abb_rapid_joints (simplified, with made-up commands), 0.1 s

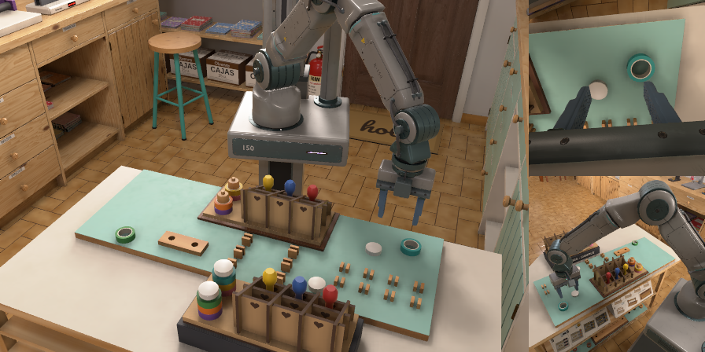R joints -34 39 3 92 -3 50 52, 510 328 909, 0 -1 -100, 23 97 -1, 63. Torso joints 506. Base. Camera 1424 162 1592, -83 -12 -55, -14 99 0
MoveAbsJ [-34.1,38.6,3.0,91.8,-2.7,50.0,51.7], v10, fine, tool0;
g_MoveTo 63.3;
Set_torso [506.3];
Set_base [0.0,0.0,0.0];

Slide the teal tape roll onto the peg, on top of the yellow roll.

MoveAbsJ [-36.5,42.9,2.9,87.0,-2.8,50.1,53.9], v300, fine, tool0;
